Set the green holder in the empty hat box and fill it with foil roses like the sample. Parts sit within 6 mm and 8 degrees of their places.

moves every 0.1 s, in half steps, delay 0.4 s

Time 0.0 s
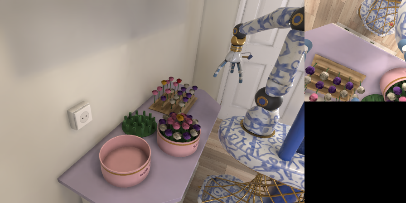C531 R619611511501600500448500415142t500418647i571541647m429541647e642523437

hold
R500494500
R500482500e500482500
R500466500e500464500
R500452500e500454500
R500446500e501456496
R500450500e501458498
R500458500e500458500
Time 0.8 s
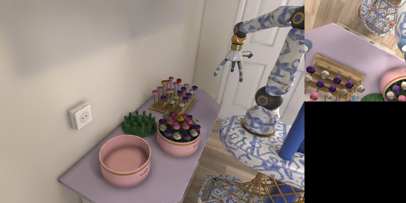C531 R619608511501600500448500415142t500418647i571541647m429541647e642522437

R500458500e500458500
R500458500e500458500
R500466500e499458504
R500484500e498468506
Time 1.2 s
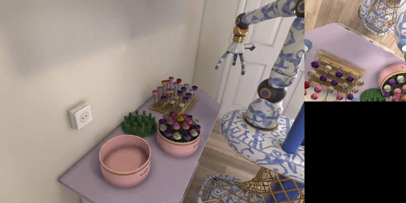C531 R619597511501600500448500415142t500418647i571541647m429541647e642513437

hold
R500500500
hold
hold
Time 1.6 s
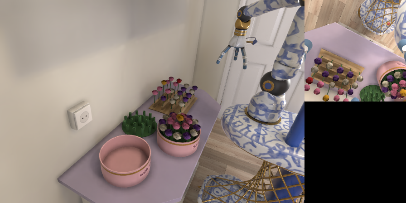C531 R619590511501600500448500415142t500418647i571541647m429541647e642504437

hold
B502506500
B507519500
B512534500
B516545500
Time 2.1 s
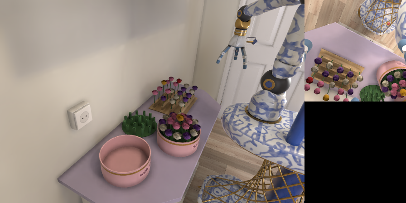C531 R619590511501600500448500415142t500418647i571541647m429541647e642502437

B517550501
B517549501
B514541500
B509528500
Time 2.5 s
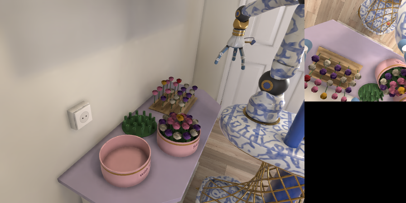C531 R615590508500600499448500415142t500418647i571541647m429541647e636502433

B504512500
hold
hold
hold
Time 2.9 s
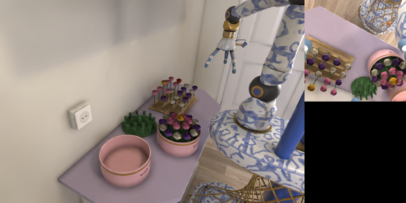C531 R596590492501600500448500415142t500418647i571541647m429541647e619502419

hold
hold
hold
R488502482500502500500
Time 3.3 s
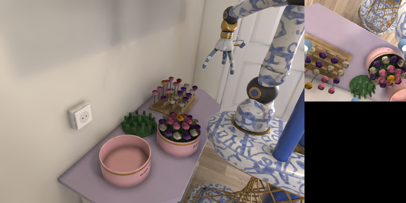C531 R594590491501600500448500415142t500418647i571541647m429541647e617502417

R473504459
R456504437500506500500
R447506423499510502500
R440510414499512502500
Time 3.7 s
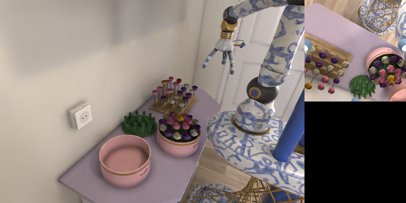C531 R594590490501600500448500415142t500418647i571541647m429541647e617502417

R439510409497510501500
R439510409497510501500
R439510409497512501500
R439510409497512501500
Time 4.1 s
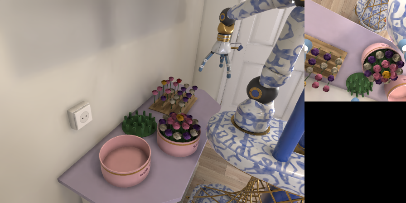C531 R586591479501600500444501417142t500418647i571541647m429541647e621503410

R437512408497512501500
R437514408497512501500e496500494
R438514411497512503500e488498497
R438514411497510503500
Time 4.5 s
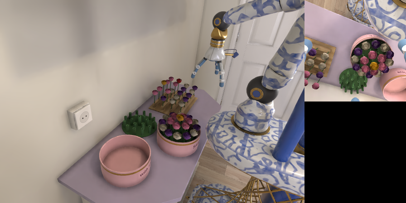C531 R573593460501600501438501422142t500418647i571541647m429541647e625504404

R438514411497510501500
R438518411497512501500
R441520414497510503500
R454522432497506503500
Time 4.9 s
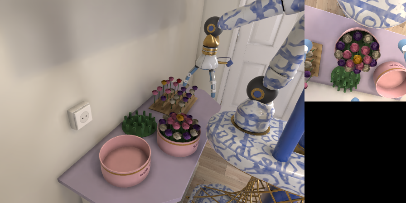C531 R560596442501600501431501428142t500418647i571541647m429541647e625504403

R467522453
R482514476
R493506491
hold
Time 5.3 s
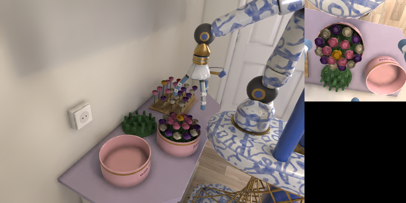C531 R547600424501600501426501433142t500418647i571541647m429541647e619503407

hold
R484510518t500503500i498499500m502499500
R469524535500502500500t500508500i493496500m507496500
R452538556t500512500i490494500m510494500
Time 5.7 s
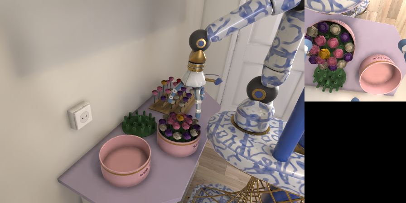C531 R543603417500600500425500434142t500418647i571541647m429541647e614502411

R440546569500502500500t500511500i490495500m509495500
R434552575500502500500t500508500i491495500m509495500
R431554576502502501500t500506500i491495500m509495500
R433554577502502501500t500505500i491494500m509495500
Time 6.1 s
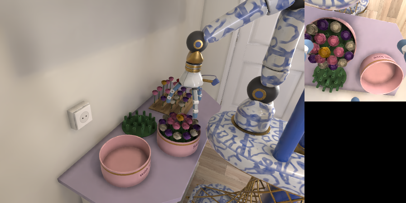C531 R540606421500600500425500434141t500421647i568539647m432539647e609502415

R433552577501504503500t500505500i491495500m509495500
R433554577t500506500i491494500m509495500
R433554577t500507500i490495500m509495500
R433556577502502501500t500508500i490494500m510494500
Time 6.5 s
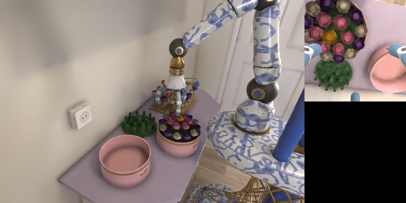C531 R527616436501600499424500435115t500434647i556533647m444533647e591505431

R434556575t500508500i490494500m510494500e439562557
R434556575504502501500t500508500i490494500m510494500e443566553
R434556575503504503500t500508500i489494500m510494500
R434560573t500509500i489494500m511494500
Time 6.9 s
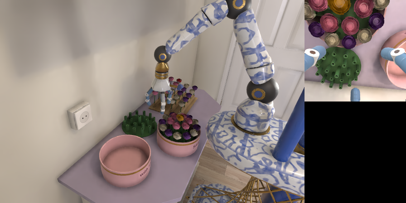C531 R513627452501600499423500437094t500441647i545526647m454527647e576515446

R440560569t500512500i489494500m511494500
R452552556t500512500i495497500m510494500
R466542536t500513499i495497499m505497499
R483524517t500513499i497498499m504498499
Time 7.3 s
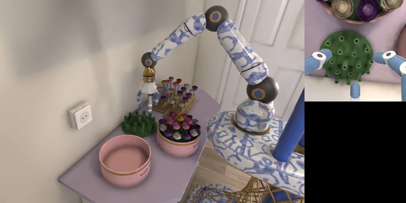C531 R499639468501600499421500438070t500451647i534519647m465520647e563529457

R493508506t500503499i495497498m504497498
Rt500505498i489493496m510494496
Rt500503500i499499500m500500501
Rt500503500i498499500m502499500
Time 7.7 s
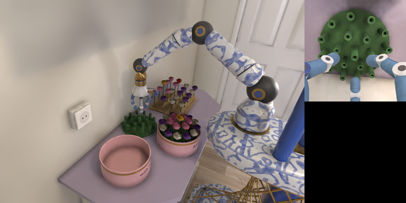C531 R489650479501600499421500439045t500465647i525514647m477514647e554544464

Rt500508498i494497497m507496497
R500510500t500502501i503502502m497502501
R500528500t500503499i498499499m502499499
R501546503t500498502i506504503m493504503
